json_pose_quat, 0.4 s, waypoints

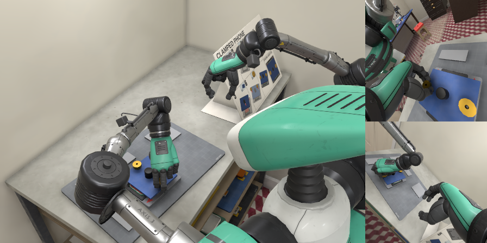R 469 -160 251, 1 0 -100, 84 54 1, 34, tips 15 22 124, 24 71 125, 6 72 125, -10 41 66, -21 39 60. L 459 84 60, -1 1 -100, 86 -51 -1, 18, tips 18 -29 124, 23 -60 124, 7 -65 125, -11 -43 56, -22 -42 51. Base. Camera -59 425 795, 59 -49 -64, -65 -76 -1
{"right": {"position": [0.469, -0.160, 0.251], "rotation": [0.003, 0.481, 0.877, 0.002], "gripper": 0.034, "thumb": [0.015, 0.022, 0.124], "index": [0.024, 0.071, 0.125], "middle": [0.006, 0.072, 0.125], "ring": [-0.010, 0.041, 0.066], "little": [-0.021, 0.039, 0.060]}, "left": {"position": [0.459, 0.084, 0.060], "rotation": [0.006, -0.870, -0.493, 0.002], "gripper": 0.018, "thumb": [0.018, -0.029, 0.124], "index": [0.023, -0.060, 0.124], "middle": [0.007, -0.065, 0.125], "ring": [-0.011, -0.043, 0.056], "little": [-0.022, -0.042, 0.051]}, "base": [0.000, 0.000, 0.000]}

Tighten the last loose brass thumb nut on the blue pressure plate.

{"right": {"position": [0.468, -0.160, 0.251], "rotation": [0.003, 0.481, 0.877, 0.003]}, "left": {"position": [0.456, 0.083, 0.061], "rotation": [0.013, -0.928, -0.372, 0.002], "gripper": 0.022, "thumb": [0.017, -0.027, 0.125], "index": [0.023, -0.062, 0.124], "middle": [0.007, -0.068, 0.126], "ring": [-0.011, -0.044, 0.055]}}
